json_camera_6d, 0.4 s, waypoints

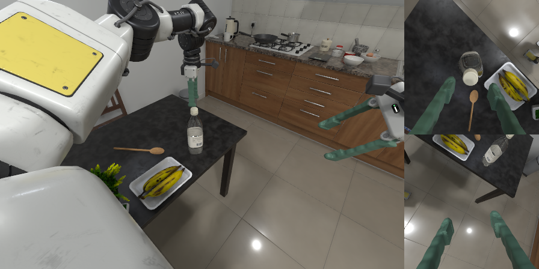R 319 13 439, -32 38 87, 11 -89 43, 70. L -39 -161 807, 0 76 65, -15 65 -75, 62. Head 42 41. Camera 738, 0 -76 -66
{"right": {"position": [0.319, 0.013, 0.439], "rotation": [-0.940, -0.236, -0.246, 0.111, -0.894, 0.435], "gripper": 0.070}, "left": {"position": [-0.039, -0.161, 0.807], "rotation": [0.989, 0.094, -0.111, -0.145, 0.647, -0.748], "gripper": 0.062}, "head": [0.734, 0.714]}

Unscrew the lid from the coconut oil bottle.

{"right": {"position": [0.319, 0.013, 0.439], "rotation": [-0.940, -0.237, -0.247, 0.111, -0.894, 0.435], "gripper": 0.070}, "left": {"position": [-0.035, -0.130, 0.836], "rotation": [0.989, 0.094, -0.111, -0.146, 0.648, -0.748], "gripper": 0.059}, "head": [0.734, 0.715]}
